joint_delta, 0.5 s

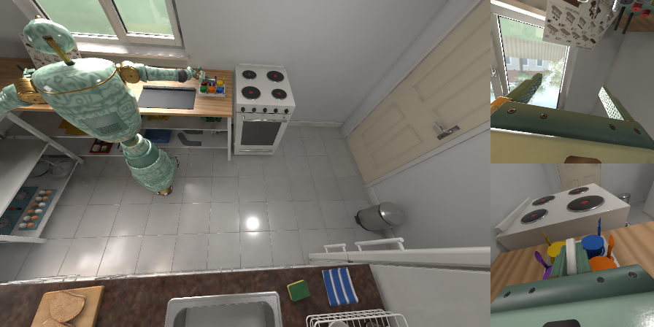R joints -4 74 -14 68 45 -105 -29, 209 -834 115, -41 -86 -31, -90 43 0, 16. L joints 24 75 -41 136 -10 -65 -69, 501 316 294, 100 0 0, 0 100 1, 110. Torso joints 382. Base. Camera -1136 -354 1081, 40 -30 -87, -47 -88 9

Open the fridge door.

R506481518497476483482484 L469476531481507523466500 T552 B500500500
